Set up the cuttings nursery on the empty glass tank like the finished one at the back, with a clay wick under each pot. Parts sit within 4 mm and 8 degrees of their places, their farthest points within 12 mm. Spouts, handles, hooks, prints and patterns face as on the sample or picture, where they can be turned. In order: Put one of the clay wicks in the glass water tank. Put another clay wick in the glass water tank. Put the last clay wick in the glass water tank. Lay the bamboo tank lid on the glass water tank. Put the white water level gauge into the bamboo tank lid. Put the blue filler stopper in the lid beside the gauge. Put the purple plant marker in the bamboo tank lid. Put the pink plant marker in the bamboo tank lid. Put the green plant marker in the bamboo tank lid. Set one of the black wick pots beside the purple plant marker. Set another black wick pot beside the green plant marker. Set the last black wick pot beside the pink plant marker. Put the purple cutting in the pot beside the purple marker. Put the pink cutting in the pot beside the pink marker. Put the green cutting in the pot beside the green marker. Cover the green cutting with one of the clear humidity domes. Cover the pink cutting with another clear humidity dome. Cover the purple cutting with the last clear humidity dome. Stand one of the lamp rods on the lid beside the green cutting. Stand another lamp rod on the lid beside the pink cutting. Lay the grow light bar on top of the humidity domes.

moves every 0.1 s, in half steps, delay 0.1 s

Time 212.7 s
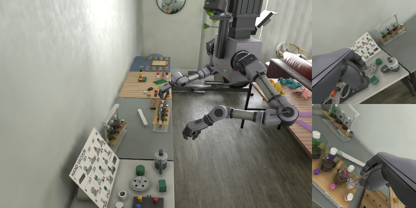C527 R519723712495600503400495495012t514535623i522562625m505561625r488543556l472540551e624662734 L550689518483599501598517495023t515472624i522434625m505434625r489460566l473462560e662641499

Rt500498500i500501500r500498504l500499503
R500490500500500498500t501495501i500502500m500503500r500499505l500499504
R502478502r500499505l500499505
R501448504r500499505l500499505
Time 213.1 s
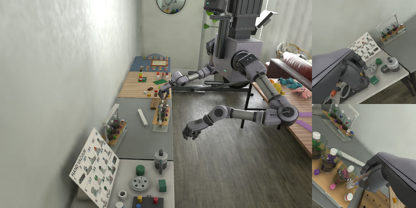C527 R520719712496600503400496495020t515530624i522565625m505564625r488541561l473539556e623660736 L550689518483599501598517495023t515472624i522434625m505434625r489460566l473462560e662641499

R499414504t500498500i500501500r500499505
R477412495500498500500m500501500
R444442482500492498500t500499500l500500501
R423494473499490496500t500496500i500504500m500504500
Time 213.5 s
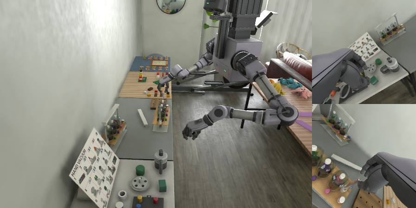C527 R514705711496600503400496493022t515529624i522565625m505565625r489541566l473538559e614648748 L550689518483599501598517495023t515472624i522434625m505434625r489460566l473462560e662641499

R415544473499488496500t500493500i501507500m500507500
R415574471498486498500t500491500i501508500m500508500
R414584469498486498500
R415582471500488498500
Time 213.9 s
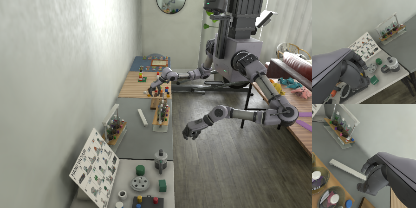C527 R493720704499600501402499482039t515520624i523574625m505574625r489541566l473538559e601673721 L550689518483599501598517495023t515472624i522434625m505434625r489460566l473462560e662641499

R413586471500488498500
R423588474500490498500
R434594480500492500500
R452596485500494500500
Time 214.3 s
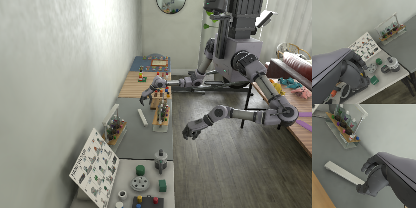C527 R477739699501600500403501475040t515519624i523574625m505574625r489541566l473538559e582677702 L550689518483599501598517495023t515472624i522434625m505434625r489460566l473462560e662641499

R469596491502496500500
R484582496502498500500
R496564499
R500542502
